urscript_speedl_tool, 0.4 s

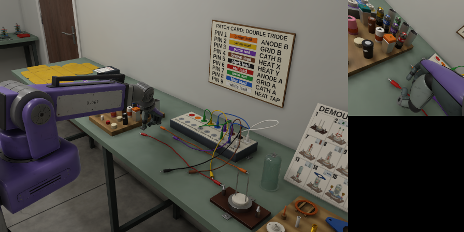R -114 664 1255, -17 98 -7, 46 15 88, 7, tips 18 29 104, 18 67 105, 7 36 87, -9 32 79, -18 32 70. Base. Camera 708, 0 43 90, 100 -1 0

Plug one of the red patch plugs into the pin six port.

speedl(in_tool([0.023, 0.012, 0.089, -0.06, -0.01, -0.07]), a=5)
rq_move(235)
set_thumb([0.000, 0.000, 0.000])
set_index([0.000, 0.000, 0.000])
set_middle([0.000, 0.000, 0.000])
set_ring([0.000, 0.000, 0.000])
set_little([0.000, 0.000, 0.000])
set_base([0.000, 0.000, 0.000])
